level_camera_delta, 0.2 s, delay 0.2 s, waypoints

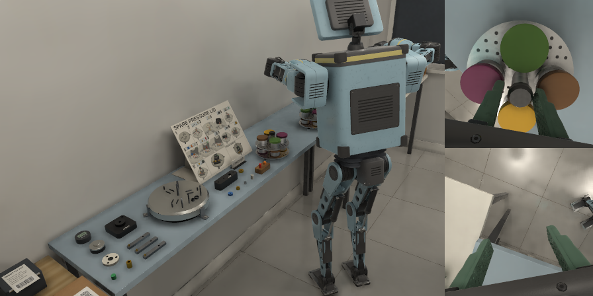R 937 694 2283, 10 100 -1, -8 0 -100, 72. L 496 772 2133, -1 100 0, -4 0 100, 40. Base. Camera 895, -3 43 90, 100 7 0

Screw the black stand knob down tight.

R500500500500500500500 L501500500500507500482 B500500500
